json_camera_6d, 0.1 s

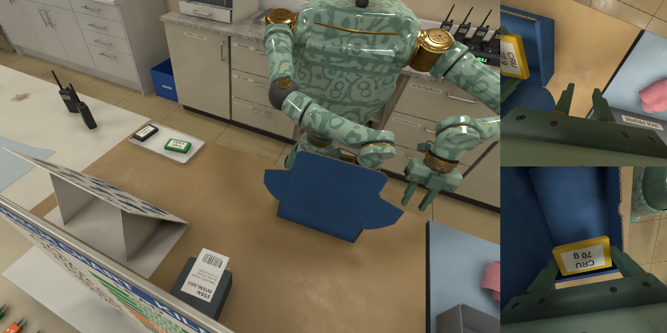R 297 92 779, -6 68 73, 36 -67 65, 94. L 450 102 706, -14 84 52, 93 29 -22, 35. Base. Camera 717, 4 -70 -72
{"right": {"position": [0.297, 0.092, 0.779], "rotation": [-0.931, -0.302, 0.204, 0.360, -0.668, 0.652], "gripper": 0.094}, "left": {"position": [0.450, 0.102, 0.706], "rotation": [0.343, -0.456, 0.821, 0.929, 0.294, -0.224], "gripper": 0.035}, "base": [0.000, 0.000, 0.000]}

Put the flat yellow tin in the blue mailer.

{"right": {"position": [0.298, 0.122, 0.807], "rotation": [-0.932, -0.295, 0.213, 0.360, -0.663, 0.657], "gripper": 0.085}, "left": {"position": [0.449, 0.101, 0.706], "rotation": [0.343, -0.456, 0.821, 0.929, 0.294, -0.225], "gripper": 0.035}, "base": [0.000, 0.000, 0.000]}
